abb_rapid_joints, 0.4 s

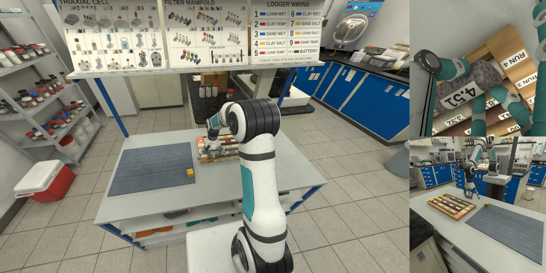R joints -2 29 104 0 44 3, 602 17 964, 5 0 -100, 100 -2 5, 31, tips 0 -28 146, 89 -29 145, 12 18 145, -11 18 145, -89 -29 145. Torso joints 711. Base. Camera 25 172 1663, 72 -14 -68, -18 -98 0
MoveAbsJ [-1.7,29.4,104.1,0.2,43.5,2.6], vmax, fine, tool0;
g_MoveTo 30.8;
Set_thumb [0.0,-27.7,145.9];
Set_index [89.4,-28.8,145.5];
Set_middle [11.9,17.7,145.0];
Set_ring [-11.3,17.9,145.0];
Set_little [-89.5,-29.0,145.5];
Set_torso [711.2];
Set_base [0.0,0.0,0.0];

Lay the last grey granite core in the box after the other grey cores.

MoveAbsJ [10.0,32.2,99.8,0.4,45.0,-9.1], vmax, fine, tool0;
g_MoveTo 16.1;
Set_thumb [0.0,-4.8,133.4];
Set_index [89.3,-28.7,145.5];
Set_middle [8.9,-0.3,136.0];
Set_ring [-7.3,-1.2,135.0];
Set_little [-89.4,-29.0,144.5];
Set_base [0.0,0.1,0.0];
